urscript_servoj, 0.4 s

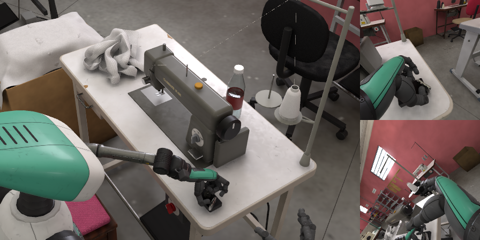R joints 17 32 19 108 -80 54 -144, 543 -265 312, 20 98 1, 98 -20 8, 96, tips 15 -12 123, 21 106 124, 4 106 125, -13 107 122, -28 104 102. L joints 51 36 -58 93 -142 37 -124, 602 29 36, 10 -52 -85, -98 9 -17, 20, tips 17 -22 106, 17 -71 108, 6 -43 74, -10 -40 66, -21 -39 59. Torso joints 211. Camera -93 -698 1315, 43 58 -69, 82 -57 4
servoj([0.2986, 0.5669, 0.3286, 1.8798, -1.3881, 0.9355, -2.5174]) # right
rq_move(0) # right
set_thumb([0.015, -0.012, 0.123]) # right
set_index([0.021, 0.106, 0.124]) # right
set_middle([0.004, 0.106, 0.125]) # right
set_ring([-0.013, 0.107, 0.122]) # right
set_little([-0.028, 0.104, 0.102]) # right
servoj([0.8963, 0.6242, -1.0139, 1.6219, -2.4738, 0.6519, -2.1617]) # left
rq_move(201) # left
set_thumb([0.017, -0.022, 0.106]) # left
set_index([0.017, -0.071, 0.108]) # left
set_middle([0.006, -0.043, 0.074]) # left
set_ring([-0.010, -0.040, 0.066]) # left
set_little([-0.021, -0.039, 0.059]) # left
set_torso([0.211])

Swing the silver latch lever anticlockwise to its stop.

servoj([0.2996, 0.5668, 0.3284, 1.8770, -1.3870, 0.9363, -2.5191]) # right
servoj([0.8993, 0.5802, -1.0172, 1.6097, -2.5169, 0.6733, -2.1344]) # left
set_index([0.017, -0.072, 0.108]) # left
